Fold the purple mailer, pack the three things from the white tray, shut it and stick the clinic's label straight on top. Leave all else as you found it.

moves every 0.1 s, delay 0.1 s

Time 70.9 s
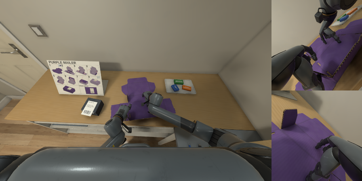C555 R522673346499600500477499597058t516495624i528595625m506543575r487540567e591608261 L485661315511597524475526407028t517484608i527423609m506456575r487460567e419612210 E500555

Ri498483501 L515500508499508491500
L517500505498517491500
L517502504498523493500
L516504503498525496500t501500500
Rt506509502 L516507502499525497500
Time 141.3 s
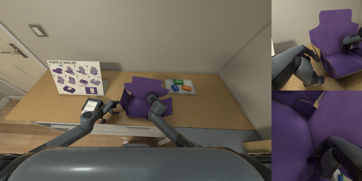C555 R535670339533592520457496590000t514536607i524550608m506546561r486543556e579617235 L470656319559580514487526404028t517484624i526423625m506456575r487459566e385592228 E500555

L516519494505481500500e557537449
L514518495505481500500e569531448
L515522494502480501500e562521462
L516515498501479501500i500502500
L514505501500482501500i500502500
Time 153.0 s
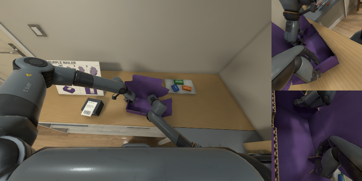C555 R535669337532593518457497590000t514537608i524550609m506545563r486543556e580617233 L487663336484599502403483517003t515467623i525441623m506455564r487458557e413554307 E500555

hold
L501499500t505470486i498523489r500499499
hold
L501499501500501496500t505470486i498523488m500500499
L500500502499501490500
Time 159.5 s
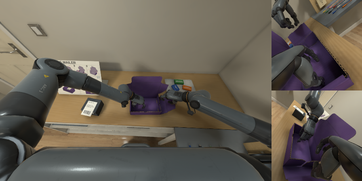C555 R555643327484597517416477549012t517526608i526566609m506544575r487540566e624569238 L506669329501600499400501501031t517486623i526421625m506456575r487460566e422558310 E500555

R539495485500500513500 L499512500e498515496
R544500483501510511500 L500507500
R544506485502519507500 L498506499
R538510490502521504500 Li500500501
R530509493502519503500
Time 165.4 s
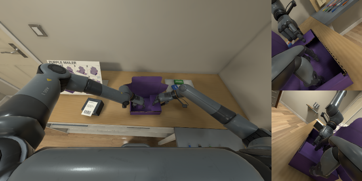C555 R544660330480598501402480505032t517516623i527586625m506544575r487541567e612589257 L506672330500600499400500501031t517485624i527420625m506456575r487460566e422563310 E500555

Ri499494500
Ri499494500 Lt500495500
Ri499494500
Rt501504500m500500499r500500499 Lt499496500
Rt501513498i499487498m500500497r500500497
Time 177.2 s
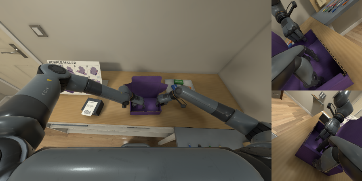C555 R547665331496600501400496506000t517538622i524557622m506545562r486543556e613585262 L506672330501600500400501501031t517486624i527420625m506456575r487460566e421563310 E500555

R502519500t502514495 Lt501497500i500497500
R502519500
hold
hold
R502508501499500499500t501507498i500496499m500500502 Li500498500
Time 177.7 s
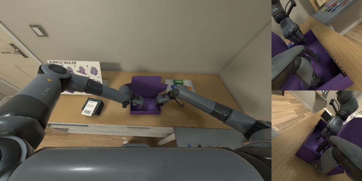C554 R547666331500600502400500506000t516536622i524556622m506545560r486543556e613585263 L506672331500600500400500501031t517486624i527420625m506456575r487460566e422563311 E500555

R502499501500500500500t500501500i500500501m500500501
R501498501t500499500i500501500 Lt501497500
R501499502t500499500i500501500 L498510499t501497500
Rt500498499i500502499 L498498500500499499500
R500498502t500497500i500503500 L500482501500498500500
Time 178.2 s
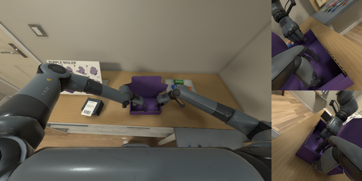C555 R547665330500600502400500506002t516534622i525559623m506545561r486543556e614584261 L506671329500600499400500501031t517486624i527420625m506456575r487460566e421562310 E500555

R500491501t500495500i500504500m500500501r500500501 L503461504500496500500t499500500i500501500
R500483499t500494501i500504501m500499504r500499503 L501450502500495500500t499502500i500502500
R500475498499500499500t501494501i501504502m500500506r500498506 L492455500500491500500
R499471498i500504502m500499509r500498507 L481466501500487500500t500502500
R499475500499500500500i500503501m500498508 L474480501500485500500i500501500
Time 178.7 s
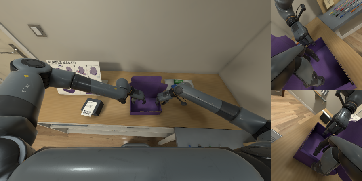C555 R547656330500600501400500506011t516527623i525565624m506545566r487541561e615581260 L504651330499600499401499489031t517486624i527420625m506456575r487460567e411555306 E500555

R499483500t500498501i500502501m500499507r500500504 L474490500500487500500
R500491500499499500500i500502500 L484497499500492500500
Rr500500502 L495500500
Ri500501500
hold
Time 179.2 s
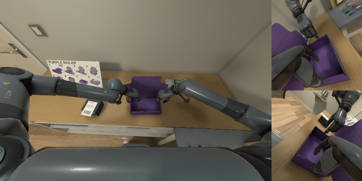C555 R547650329500600500400500505015t516524624i525568625m506544574r487540566e617577260 L496647330500600499403500474031t517486624i526421625m506456575r487460567e398556298 E500555

hold
R499500500
L499501499
R499500499 L499501499
hold
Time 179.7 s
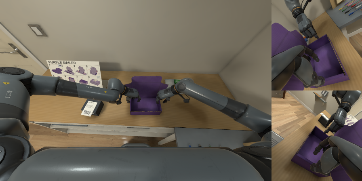C555 R547650329500600500400500505015t516524624i525568625m506544574r487540567e617577260 L496647330500600499403499474031t517486624i526421625m506456575r487460567e398556298 E500555

hold
R500500500
hold
Lt500501500i500499500m500500501
Lt500507501i501492502m500499512r500501505
Lt500516501i501484501m500488532r500497526
Lt500522499i502478499m500460546r498471550
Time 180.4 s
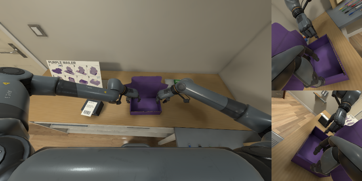C555 R547650329500600500400500505015t516524624i525568625m506544574r487540567e617577260 L495647330500600499403499474038t517490624i527415626m506457582r487461570e398556298 E500555

Lt500519497m500441536r496443548
Li501489497m500449516r495444527
Lm500476501r497464505
Lm500490499r498481498
hold
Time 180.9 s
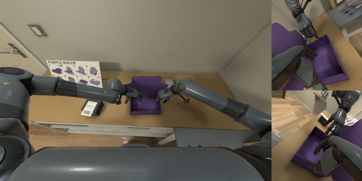C555 R547650329500600500400500505015t516524624i525568625m506544574r487540567e617577260 L495647330500600499403499474096t517512622i529396624m506397624r483401622e398556298 E500555

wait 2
Lr500499500
Rt500499500i500502501m500500502
Rt500490501i501512502m500502514r500499506
Rt500477501i502524501m500515534r500503528
Rt500469499i503532498m500545545r498531551
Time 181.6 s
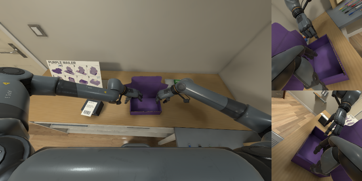C555 R547650329500600500400500505024t516519625i526576627m506544583r487539570e617577260 L495647330500600499403499474096t517512622i529395624m506393625r482393621e398556298 E500555

Rt501473497m500554534r496559547
Rt501483497i501514497m500546515r495557525
Rm500525502 L500500499
Rt500497499m500511499r498517498
hold
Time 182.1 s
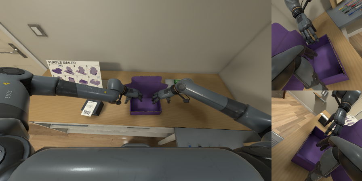C555 R547650329500600500400500505096t517488622i529606624m506604625r483600622e617577260 L495647330500600499403499474096t517512622i529395624m506393625r482393621e398556298 E500555

Rm500502500 L500500500
hold
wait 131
R500499500e502500501 L500499500e501498502
Re503502501 Le500499502
Re503504500 Le499501500
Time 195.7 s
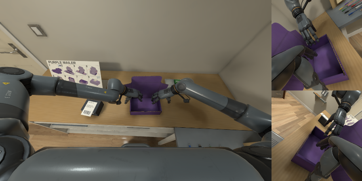C555 R547649329500600500400500505096t517487622i529606623m506607625r482607621e618577260 L495647330500600499403499474096t517512622i529395624m506393625r482393621e398555298 E500555

Re503505499 Le498502500
Re503507499 Le498503500
Re503508499 Le498504499
Re503508499 L500499500e498504499
Re503508500 Le498504499
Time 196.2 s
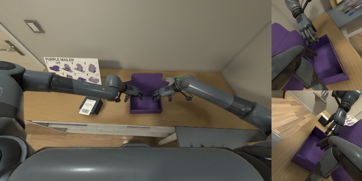C555 R547642329500600500400500505096t517487622i529606623m506607625r482607621e619573260 L495640330500600499403499474096t517512622i529395624m506393625r482393621e397550298 E500555

Re504509500 Le498504499
Re504510499 Le498505498
Re503511499 Le498506498
Re503509499 Le498505498
R500500499e503509500 Le499505498
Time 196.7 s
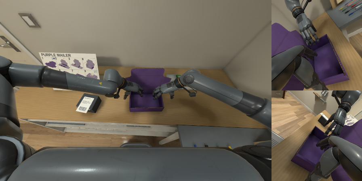C555 R547632329500600500400500505096t517487622i529606623m506607625r482607621e621568260 L495630330500600499403499474096t517512622i529395624m506393625r482393621e396543297 E500555

Re503510500 Le498506497
Re503511500 Le498507497
Re502512500 Le499507497
Re502511500 Le499507496
Re502512500 Le499508496
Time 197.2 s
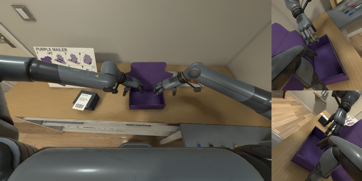C555 R547621329500600500400500505096t517487622i529606623m506607625r482607621e622563260 L495619330500600499403499474096t517512622i529395624m506393625r482393621e395535295 E500555

Re502512500 Le498509496
R500501500e501511500 L500500500e499509496
R500501500e501510500 Le499508496
Re501509500 Le499507497
Re501506500 L500500500e500505498
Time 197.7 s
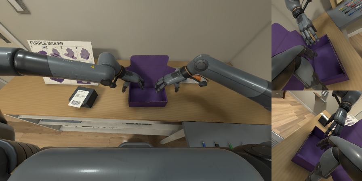C555 R547611329500600500400500505096t517487622i529606623m506607625r482607621e623558260 L495608330500600499403499474096t517512622i529395624m506393625r482393621e394529293 E500555

Le500504499
R500501500
hold
hold
hold
hold
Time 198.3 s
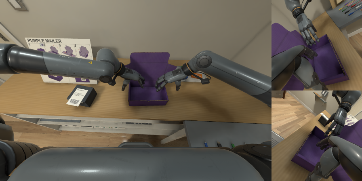C555 R547608329500600500400500505096t517487622i529606623m506607625r482607621e623557260 L495605330500600499403499474096t517512622i529395624m506393625r482393621e394528292 E500555

hold
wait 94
Le497511499
Le494524499
Le492528498
Le493529498
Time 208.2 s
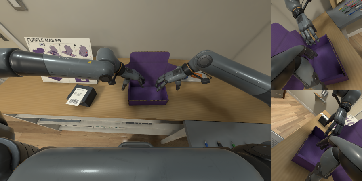C555 R547607329500600500400500505096t517487622i529606623m506607625r482607621e623557260 L495604330500600499403499474096t517512622i529395624m506393625r482393621e392532292 E500555

Le493532497
Re500501500 L500501500e496533497
Le498535497
Le499535496
Le500535495
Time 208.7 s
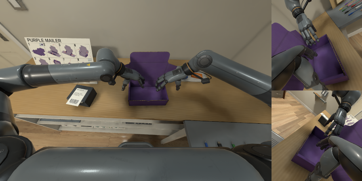C555 R547607329500600500400500505096t517487622i529606623m506607625r482607621e623557260 L496605330500600499403500475096t517512622i529395624m506393625r482393621e389550290 E500555

Le503537495
L500500500e507539495
Le509540494
L500500500500499500500e512540493
Le515540492
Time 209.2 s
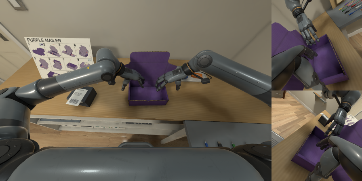C555 R547607329500600500400500505096t517487622i529606623m506607625r482607621e623557260 L495604330500600499403500475096t517512622i529395624m506393625r482393621e392570287 E500555

Le519540491
L499501500500500501500e521537491
Re498513499 Le514523495
Re496526498
Re494533497
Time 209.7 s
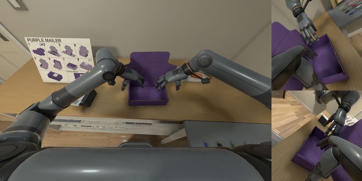C555 R547607329500600500400500505096t517487622i529606623m506607625r482607621e623559260 L495605330500600499403500474096t517512622i529395624m506393625r482393621e400589283 E500555

Re491534498
Re489535499
R499499500e487535499
Re484535500
R504498499500504499500t500502501i500498501m500497500r500498500e487527495 L495499500500497500500t500489502i499505501m500505500r500505500
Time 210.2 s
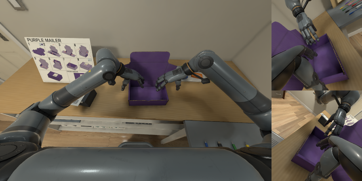C555 R546607329500600500400500505096t517487622i529606624m506607625r482607621e618577259 L495605330500600499403499474096t517512622i529395624m506393625r482393621e400589283 E500555

R513496497500512499500e499512483 L485498501500490500500t500483502i499511501m500511500r501511500
R521493495500520500500e508500473 L474495502500482499500t500483501i499511500m500512500r501511500
R527491495500526500500e510496466 L466494502501476499500t500489500i499508499m500512500r501511500
R529491497500529500500e507497465 L461494503501473499500t500496500i499507499m500511500r501511500
R530494501500530500500 L460494504501473500500t500495500i500502500m500502500
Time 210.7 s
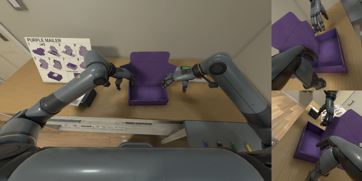C555 R557604328500600500407500537096t517489623i529604624m506605625r482605621e617584248 L483603331501600500415501447069t517494624i528409625m506407625r483407621e394589275 E500555

R530497505499529500500 L461494504501473500500t500499500i500504500m500505500
R529499508499528501500 L463494504501474500500m500503500e491504475
R528500511499528501500 L466495504501476500500e516532477
R529501512499529500500 L471496503501480500500e539552481
R530501514500529500500 L478498502500485500500e541544488
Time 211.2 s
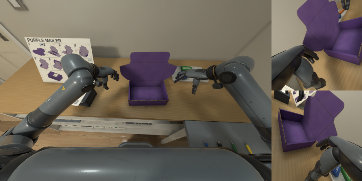C555 R573603331498600499441500580096t517489623i529604624m506605625r482605621e618584235 L463600334502600502449503414062t517492624i527414625m506414625r484413621e390594260 E500555

R529501516500530501500 L488499501499492501500e523521496
R527501520500530501500 Le508506500
R524502525500530501500 L500500500500500501500
R522503530500530502500
R520503535500530502500
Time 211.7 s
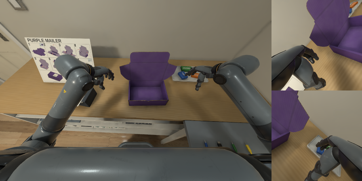C555 R587604342495600500493500600096t517489623i529604624m506605625r482605621e618585235 L459599334502600502459503409062t517492624i527414625m506414625r484413621e401605256 E500555

R518503538501530501500
R517502539501530501500
R517502539501530502500
R516503539501530502500
R515504540501530501500
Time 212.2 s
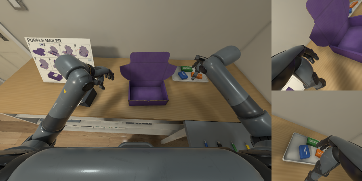C555 R598605362492600504548500588096t517489623i529604624m506604625r482605621e614587253 L459599334501600502458503409062t517492624i527414625m506414625r484413621e401605256 E500555

R514504541502530500500
R513504542502530500500
R511505542503530500500
R509506543503530500500
R508508542503530499500
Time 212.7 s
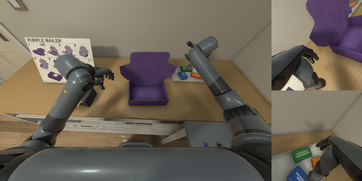C555 R606608384495599512588499548096t517489623i529604624m506604625r482605621e602586278 L459599334501600502458503409062t517492624i527414625m506414625r484413621e401605256 E500555

R506510536503528499500
R502516522502521499500
R500518509501514499500 L500500500
R499512502501507499500
R499503500
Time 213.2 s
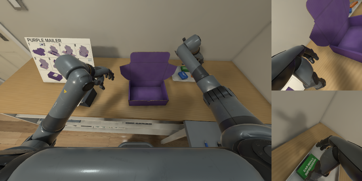C555 R608615397501599515600498510096t517489623i529604624m506604625r482605621e586581296 L459599334502600502458503409062t517492624i527414625m506414625r484413621e401605256 E500555

R500500499500500499500
hold
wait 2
R500500501
L501499500
R500500500
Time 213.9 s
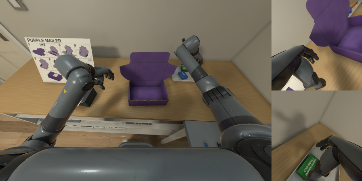C555 R608616397502599516600497509096t517489623i529604624m506604625r482605621e585581297 L459599334502600502458503409062t517492624i527414625m506414625r484413621e401605256 E500555

L500500500
hold
hold
R500506501500505500500
R499514502500511500500
R498520502500512500500
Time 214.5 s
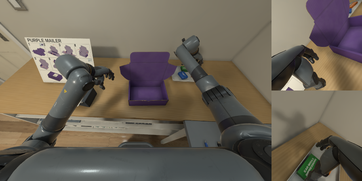C555 R608617397502599516600497506096t517489623i529604624m506604625r482605621e584581297 L459599334502600502458503409062t517492624i527414625m506414625r484413621e401605257 E500555

R498521501500510500500
R498521501500506500500
R499519500
R500513500501501500500
hold
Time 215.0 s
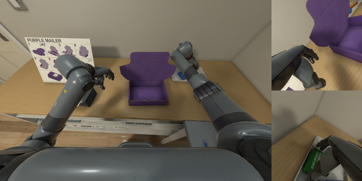C555 R608628397504599515600497492096t517489623i529604624m506604625r482605621e576580301 L459599334502600502458503409062t517492624i527414625m506414625r484413621e401605257 E500555

hold
hold
Rt500502501i500498501m500499500
Rt500506501i499493501m500495500r500496500
Ri500495501
Rt499506500i500497499m500495500r500496500
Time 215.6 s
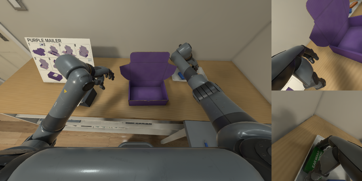C555 R608629397504599516600497491094t517492623i529601625m506603625r482604621e575580301 L459599334502600502458503409062t517492624i527414625m506414625r484413621e401605257 E500555

Rt499500500i501506498m500495500r500496500
Rm500495500r500496500
Rm500495500r500496500
Ri500501500m500495500r500496500
Rm500495500r500496500
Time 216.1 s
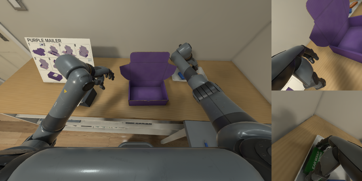C555 R608629397504599516600497491089t516494623i529602624m506595625r483597621e575580301 L459599334502600502458503409062t517492624i527414625m506414625r484413621e401605257 E500555

Rt500506501i500496501m500499500r500496500
Rt501512502i499493502
Rt501516502i499491502m500498500
Rt500513502m500496500
Rm500493500r500497500
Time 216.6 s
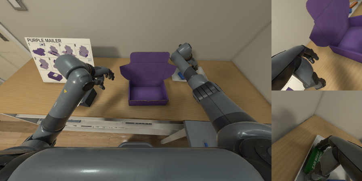C555 R608629397504599516600497491082t517498624i528597626m506595624r483594621e575580301 L459599334502600502458503409062t517492624i527414625m506414625r484413621e401605257 E500555

hold
hold
R500486500t499511501r500497500
R499472497499499500500
R492465485499496500500
R485466471500493500500
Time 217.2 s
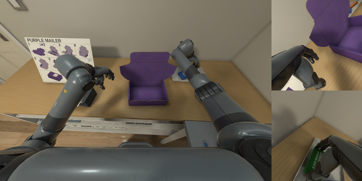C555 R607621396504599515600497492081t517498624i528596626m506595625r483594621e577580301 L459599334502600502458503409062t517492624i527414625m506414625r484413621e401605256 E500555

R479474459500490500500
R475484451499488500500
R471489447499487500500
R470490446499486500500e520522460
R473491450499487500500
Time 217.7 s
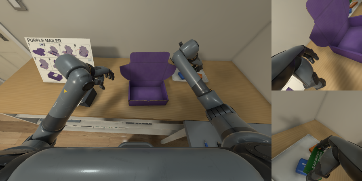C555 R594610373501599517599496513081t516498624i528596626m506595625r483594621e590594282 L459599334502600502458503409062t517492624i527414625m506414625r484413621e401605257 E500555

R477491456499489500500e518506471
R477492460499490501500e536483476
R471493456498486501500e541474475
R466493452498482500500e530481473
R459494457498476500500e518491476
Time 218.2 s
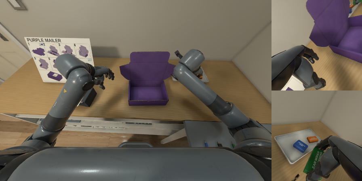C555 R579605349498599517593496537081t516498624i528596626m506595625r483594621e606592265 L459599334502600502458503409062t517492624i527414625m506414625r484413621e401605257 E500555

R455497465498471501500e511496481
R456499476499473501500e506498489
R459500484499476500500e493512495
R458500488499477500500e466540496
R450501491499477501500e456545502
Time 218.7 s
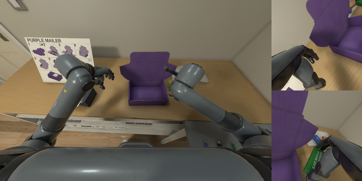C555 R556603334491599513566496575081t516498624i528596626m506595625r483594621e610591257 L459599334502600502458503409062t517492624i527414625m506414625r484413621e401605257 E500555

R442501495500477501500e467525514
R438501498500477500500e478507525
R437502499500477500500e480502529
R437502500500478501500e478500529
R438504500500478501500e477500527
